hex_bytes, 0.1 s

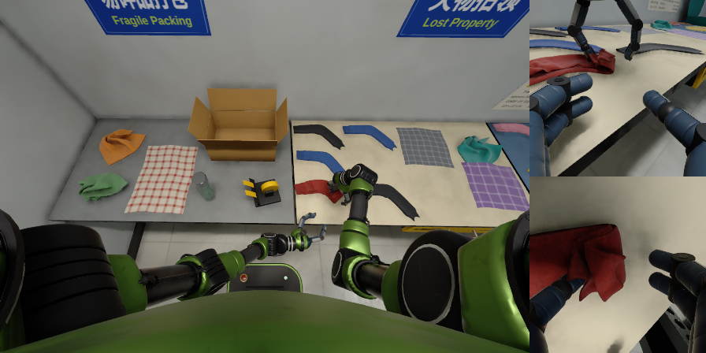R 342 909 375, 13 98 -16, 60 -21 -77, 58, tips 0 -38 145, 12 36 146, -12 37 146. L 231 901 253, 74 9 67, 67 0 -74, 46, tips 0 32 145, 12 -31 147, -12 -31 146. Base. Head 0 62. Camera 1747, 0 88 47, 100 0 0

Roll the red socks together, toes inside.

7FC7B47EE78B8098039418008308008007C18028007CA804800800800800800800A18800800800800800800800800800800800800800800
